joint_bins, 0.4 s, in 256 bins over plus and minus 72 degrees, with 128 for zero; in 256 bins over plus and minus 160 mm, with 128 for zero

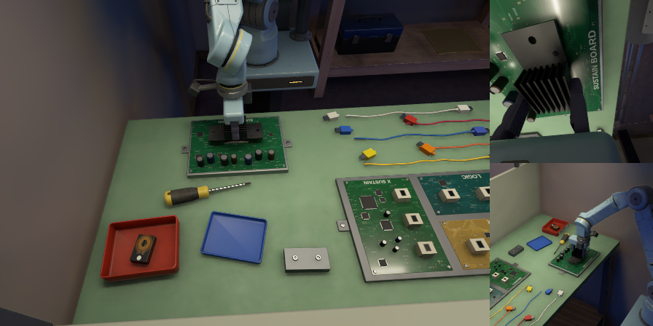R joints 33 30 29 110 -33 53 -98, 520 -92 57, 0 0 -100, -100 0 0, 51. Torso joints 464. Camera 1055 -79 570, -61 1 -79, 5 100 -3

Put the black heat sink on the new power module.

128 128 128 128 128 127 128 235 128
